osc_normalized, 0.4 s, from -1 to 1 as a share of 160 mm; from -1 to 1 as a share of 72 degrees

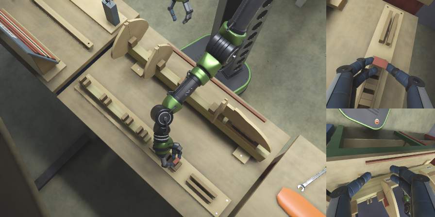R 228 -70 142, 29 50 -81, -48 81 33, 41, tips 0 -29 145, 12 29 147, -12 29 146. L 620 478 95, -13 50 -86, 87 47 14, 19, tips 0 18 145, 12 -22 147, -12 -13 145. Base. Camera 783 665 1424, -18 -29 -94, -84 54 -1

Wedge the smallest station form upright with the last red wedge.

[0.000, 0.000, 0.000, 0.000, 0.000, 0.000, 0.35, 0.000, 0.000, 0.000, 0.000, 0.000, 0.000, 0.000, 0.000, 0.000, -0.228, -0.096, 0.251, 0.021, -0.007, 0.006, 0.94, 0.000, 0.000, 0.000, 0.000, 0.000, 0.000, 0.000, 0.000, 0.000, 0.000, 0.000, 0.000]
